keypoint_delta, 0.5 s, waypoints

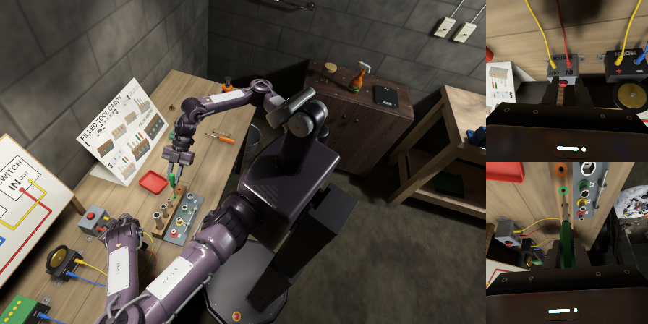R -160 900 574, -18 77 -61, 96 0 -28, 23. L -357 962 383, -56 76 33, -51 -1 -86, 27. Base. Camera 1100, 10 79 60, 99 -13 0

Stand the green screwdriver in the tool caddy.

R501516502520499492476499504 L500500500 B500500500
